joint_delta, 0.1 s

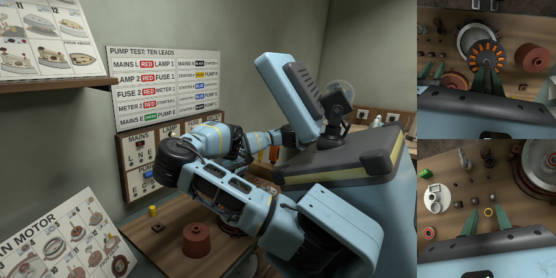R joints 118 27 -103 80 -66 96 -129, 484 -161 57, -47 -1 -88, -1 100 -1, 38. L joints 136 20 -96 106 -73 86 -105, 430 38 190, 0 0 -100, 16 99 0, 14. Torso joints 399. Base. Camera -31 664 651, 63 -70 -33, -74 -67 1

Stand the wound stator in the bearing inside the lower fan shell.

R500500500501500499501500 L484451500521483478518486 B500500500
